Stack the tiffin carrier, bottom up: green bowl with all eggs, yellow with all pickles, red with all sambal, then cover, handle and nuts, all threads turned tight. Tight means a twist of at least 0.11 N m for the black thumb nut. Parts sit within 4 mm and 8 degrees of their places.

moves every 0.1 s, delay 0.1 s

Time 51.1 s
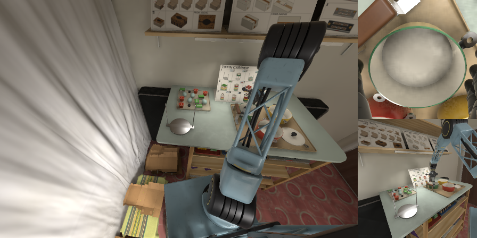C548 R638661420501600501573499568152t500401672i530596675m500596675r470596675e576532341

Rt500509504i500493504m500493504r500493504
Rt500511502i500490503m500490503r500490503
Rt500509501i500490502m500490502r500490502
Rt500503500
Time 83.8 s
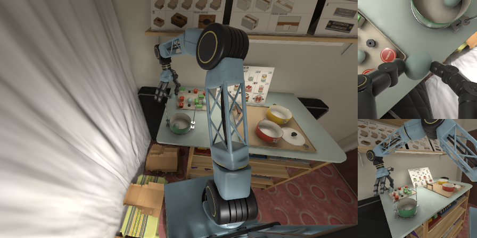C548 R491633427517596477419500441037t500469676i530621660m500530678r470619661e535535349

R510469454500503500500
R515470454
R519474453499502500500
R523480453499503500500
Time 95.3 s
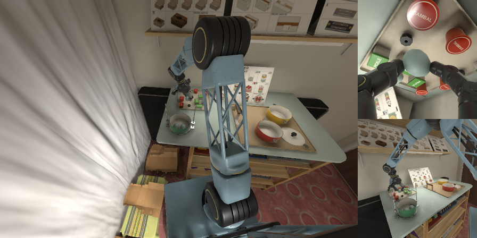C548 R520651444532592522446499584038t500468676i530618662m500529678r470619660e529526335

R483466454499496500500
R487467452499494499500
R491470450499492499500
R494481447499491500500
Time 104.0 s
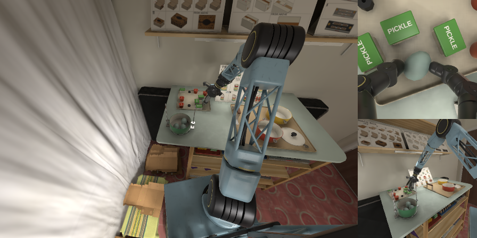C548 R560667452467592521545496589037t500468676i530613667m500529678r470614666e568533346

Rt500508498i500492505r500492505
Ri500504497r500503498
Ri500505496
Ri500505496r500505496
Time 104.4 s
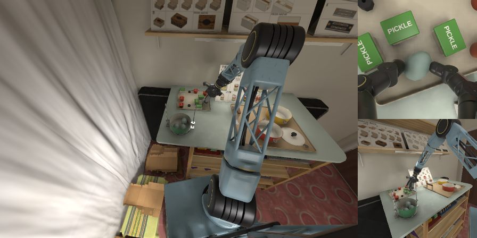C548 R560667452467592521545496589037t500469676i530612667m500529678r470612667e568533346

Ri500505496r500504497
Ri500505496r500504497
Ri500505496r500505496
Ri500505496r500504496
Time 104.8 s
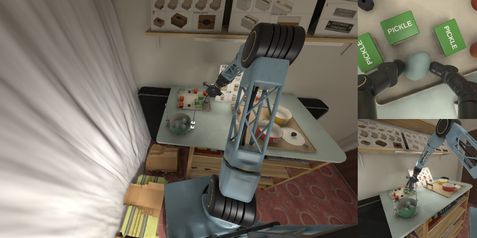C548 R560667452467592521545496589037t500469676i530616664m500529678r470617664e568533346

hold
hold
hold
R499493499
R497485498
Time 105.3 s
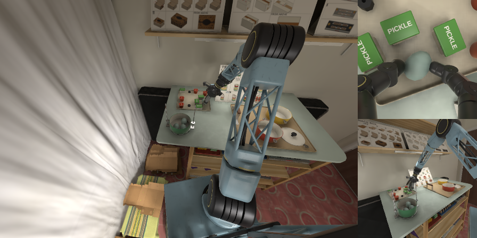C548 R560667452467592521545496589037t500469676i530620661m500529678r470620661e568533346

R490473492500502500500
R481466485500505500500
R471464477500507500500
R464467471499508500500
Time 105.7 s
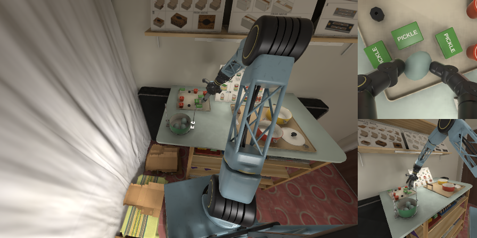C548 R556657449468592522548496588037t500469676i530620660m500529678r470620660e564528339

R460472468499510500500
R459475466499510500500
R459478464499511500500
R460481462498511500500
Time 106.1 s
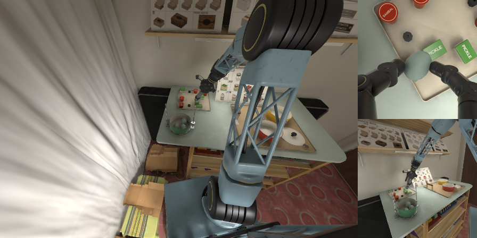C548 R540645436471592526560496580037t500469676i530620660m500529678r470620660e554517322

R460487459498511500500
R461492457499511500500
R461498456499511500500
R460501457499510500500
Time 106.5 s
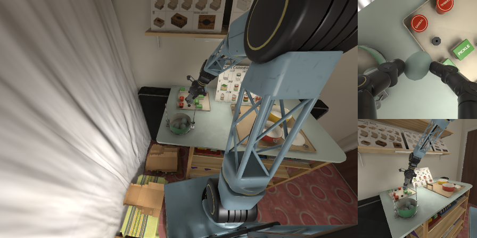C548 R524639419476592529572497569037t500469676i530620660m500529678r470620660e546510304

R459507459499509500500
R461513461499508500500
R467523468499507500500
R475530476499505500500
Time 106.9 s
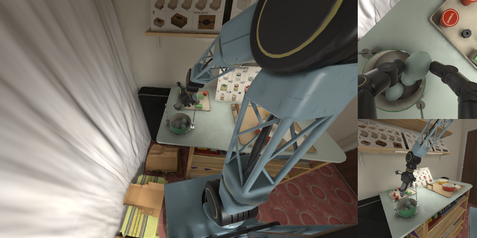C548 R506643400481593532582497557037t500469676i530620660m500529678r470620660e542507291

R486528487
R495520494499501501500
R500509498
R500503500
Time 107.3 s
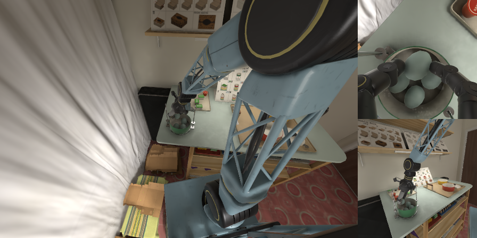C548 R501653395482593532584498554037t500469676i530620660m500529678r470620660e540508295

R499499500
hold
R501500500
R501504500
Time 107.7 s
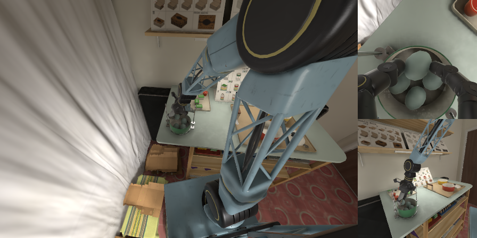C548 R501653395481593532584498554037t500469676i530620660m500529678r470620660e540508295

R501509500
R500515500500501499500
R500517500
R500517499
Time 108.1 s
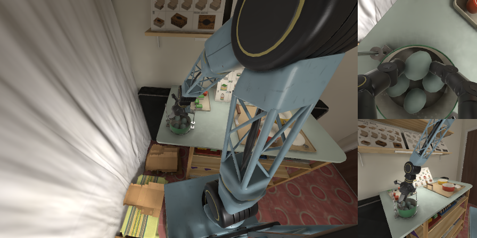C548 R501658395482593532584498554037t500469676i530620660m500529678r470620660e539509298

R501515499
R501512499
R500508500
R500504500
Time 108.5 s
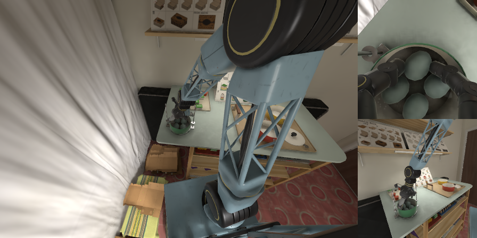C548 R501664395482593532585498553037t500469676i530620660m500529678r470620660e538510304

hold
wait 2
Rt500504499i500501499m500494499r500501499
Rt500499500i500499500m500499500r500499500
Ri500499500m500501500r500500501
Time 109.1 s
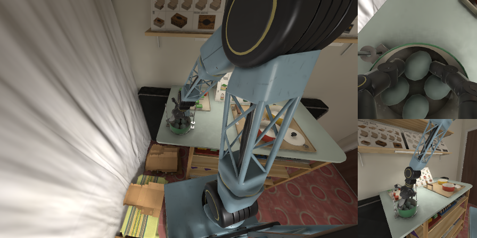C548 R501664395482593532584498553037t500469676i530620660m500529678r470620660e538511304

Rt500499500i500500501r500500501
Rt500499500i500501500m500501500r500499500
Rt500499500r500500499
Rt500498500m500501500r500500499
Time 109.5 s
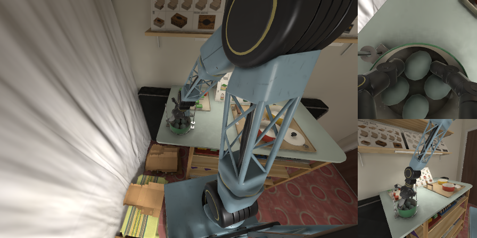C548 R501664395482593532584498553041t500467676i530621660m500531678r470620661e538510304

Rt500499500
R500497500
R500492500i500502498r500502499
R501486500i500503497r500503498
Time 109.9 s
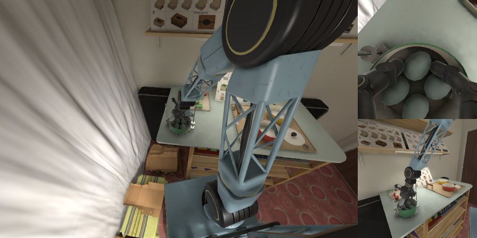C548 R501664395482593532584498553042t500466676i530620661m500532679r470620660e538510303

R501482499i500504497r500503498
R502475501r500503498
R504467502
R510459506498500499500
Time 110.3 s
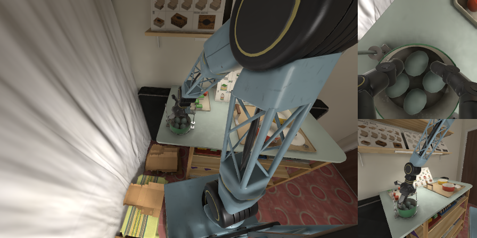C548 R501657395482593532585498553043t500466676i530624657m500532679r470624658e539509297

R517454511497500498500
R522452514495500497500
R526452515493500496500
R521452508490500495500
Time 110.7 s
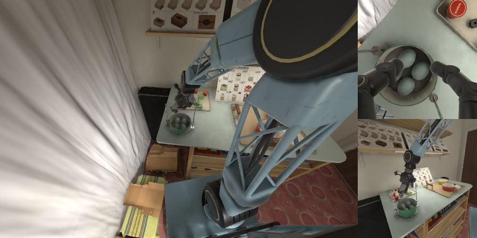C548 R509636400485595528584498553043t500466676i530624657m500532679r470625657e544506287

R509453497487500493500
R493467485486500492500
R479494477485500491500
R476521478487500493500
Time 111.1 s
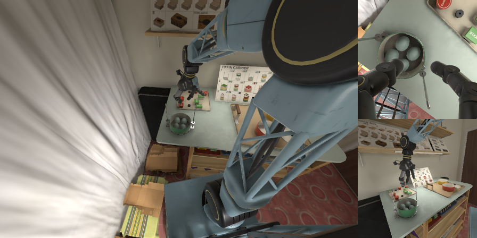C548 R512620398492599514584499554043t500466676i530624657m500532679r470625657e544506286

R481537485491500495500
R490537492
R495527496498499499500
R498515499
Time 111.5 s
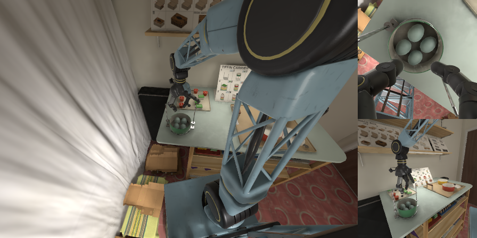C548 R505632391500600501585499553043t500466676i530624657m500532679r470625657e539508294

hold
hold
hold
Rt500499500m500501500
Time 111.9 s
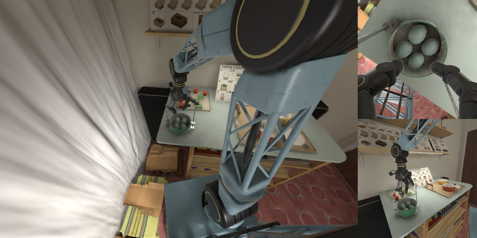C548 R504635391500600500584500554043t500466676i530624657m500532679r470625657e538508296

Rt500487503m500514502r500499500
Rt500458502i500498501m500539501r500497502
Rt500434492i500496501m500569490r500496502
Rt500433482i500500499m500564485r500496502
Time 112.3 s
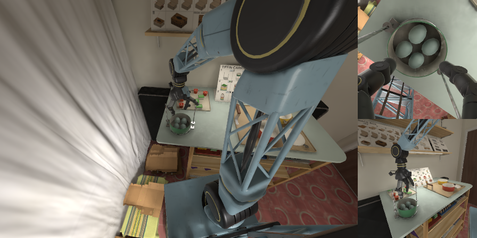C548 R504635391500600500584500554089t500444680i530623659m500556681r470622658e538508296

Rt500450478i500497501m500540486
Rt500471483m500525486
Rt500485490
hold
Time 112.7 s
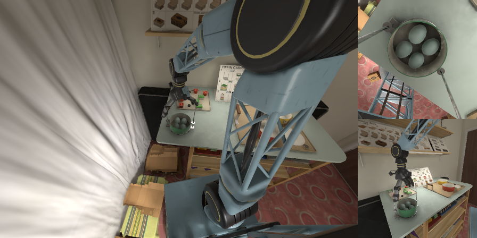C548 R504635391500600500584500554152t500386660i530619660m500613664r470619660e538508296

hold
Rt500498498
R501500500t500505504i500498501m500498501r500498501
R507499503t500509507i500494503m500494503r500494503
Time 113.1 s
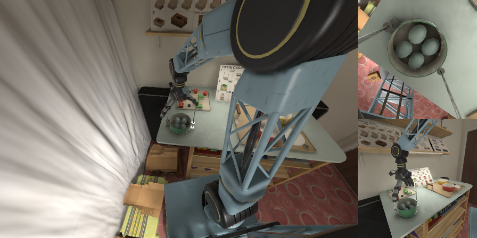C548 R504635391500600500584500554152t500381657i530618660m500618660r470619660e538508296

R515498508t500511509i500491505m500491505r500490505
R527497515t500512510i500489507m500490507r500489507
R538497520t500511508i500489508m500489508r500489508
R548497524t500511507i500489508m500488508r500489508
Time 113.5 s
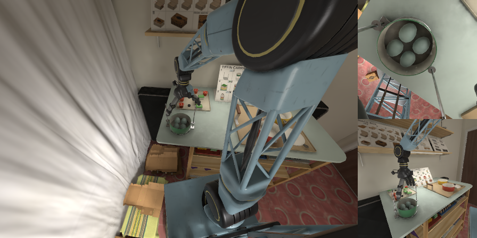C548 R514635396500600500584500554152t500394667i530606668m500607668r470607668e540509298

R552498525500499500500t500506504i500490507m500494504r500490507
R554499525i500495503m500496503r500495503
R554499523500499500500t500502502i500496503m500497503r500496503
R555498521t500499500i500500501m500501500r500499500
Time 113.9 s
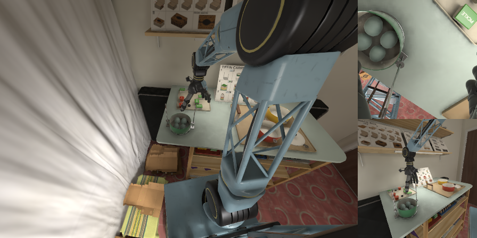C548 R533634405500600500583500555152t500399671i530598674m500600672r470598674e542510303

R556498520500499499500t500505503i500497502m500498501r500497502
R557499517500499499500t500502501i500499500m500497501r500499500
R557499513i500499500
R558499508501499500500
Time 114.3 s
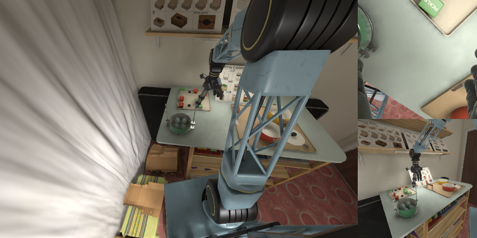C548 R557633413500600499583501556152t500402673i530596675m500597674r470596675e547512309

R559499503501498499500
R559499497500498499500
R558500493
R558501490500499500500
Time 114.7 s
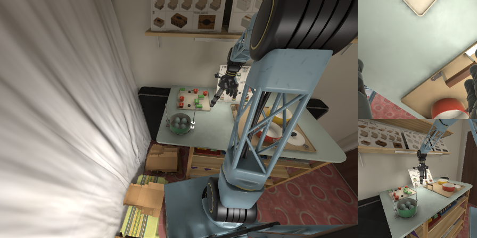C548 R581633413500600500581501559152t500402673i530596675m500596674r470596674e552513313

R558502489
R558503490501499499500
R557505491500499499500
R558506493500499499500
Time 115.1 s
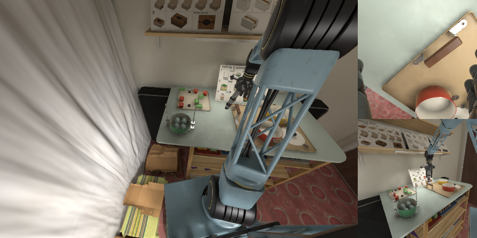C548 R605634409500600500580500560152t500402673i530596675m500596674r470596674e559514315

R559506495
R558506497500499500500
R558507499
R559508501e529515517
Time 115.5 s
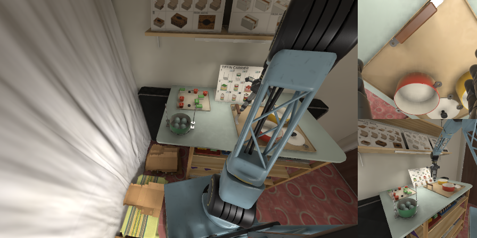C548 R629636407499600500579501561152t500402673i530596675m500596674r470596674e568518321

R559508501
R559508502
R558509503501500499500
R558511504
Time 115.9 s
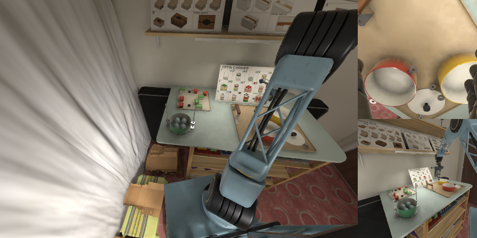C548 R657640408499600500579501561152t500402673i530596675m500596674r470596674e583527331

R558511503
R557512504
R556513505
R553515505
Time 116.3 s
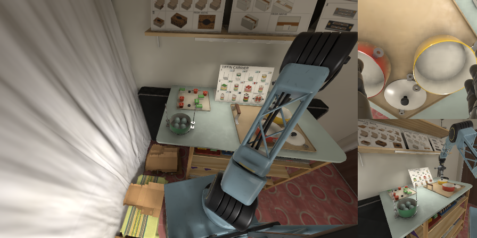C548 R678644410499600500579501561152t500402673i530596675m500596674r470596674e594536337

R546517504
R531516503
R517512502
R506506501
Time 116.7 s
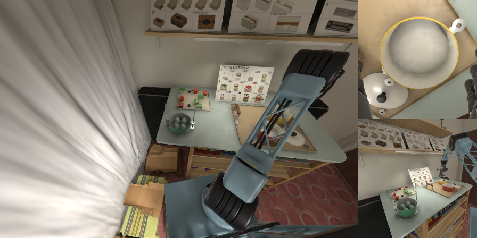C548 R694651411499600500579501561152t500402673i530596675m500596674r470596674e607548342

hold
hold
hold
hold
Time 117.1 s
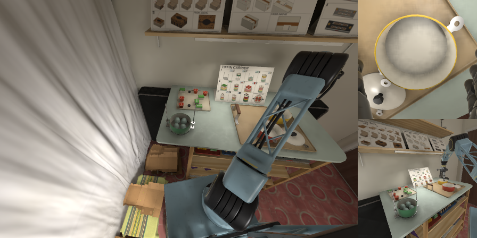C548 R695652412500600500579500561152t500402673i530596675m500596674r470596674e609549343

R499505500500499500500
R498511499
R499517499
R499518500
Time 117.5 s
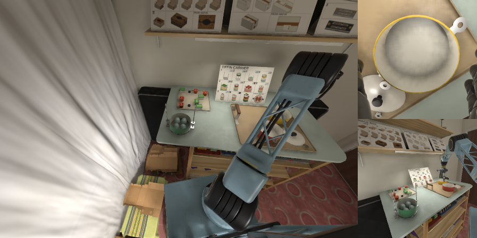C548 R695655411500600500579500562152t500402673i530596675m500596674r470596674e609549343

R499517500
R499514500
R500508500
hold
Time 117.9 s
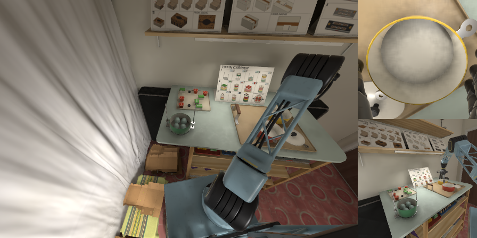C548 R695662411500600500579500562152t500402673i530596675m500596674r470596674e610551344

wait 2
Rt500504502i500497502m500498501r500499501
Rt500507503i500494503m500495503r500496503
Rt500510503i500490503m500491504r500492504
Rt500510502i500489502m500490503r500489503
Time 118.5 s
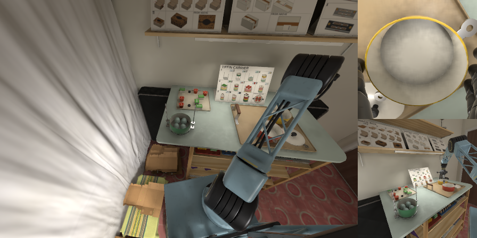C548 R695662411500600500579500562152t500406675i530593677m500594676r470594676e610551345

Rt500505501i500493501m500490501r500489501
Rt500491496i500495500m500495500r500495500
Rt500485494i500496500m500501500r500496500
Rt500505503i500499501m500499501r500499501
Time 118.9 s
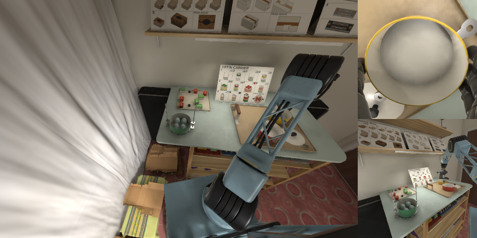C548 R695662411500600500579500562152t500404673i530581678m500585678r470583678e610551345

Rt500519507i500496502m500493503r500494502
Rt500529509i500492503m500488503r500491503
Rt500524506i500490502m500487503r500490502
Rt500520505m500484504r500491502
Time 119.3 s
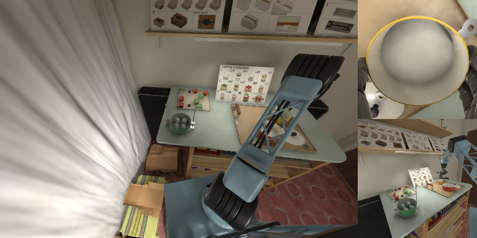C548 R695662411500600500579500562148t500414677i530580680m500586678r470580679e610551345

R499496500i500491502m500483504r500490502
R497491500500499500500t500518504
R490482499500497499500
R479474499500495500500
